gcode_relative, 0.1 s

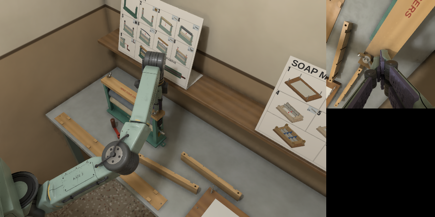R 804 115 1041, -1 0 -100, 65 76 -1, 0. Base. Camera 423 -563 1911, 34 57 -75, 84 -54 -2

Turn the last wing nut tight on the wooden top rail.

G91 G1 X0.2 Y-13.6 Z-0.1
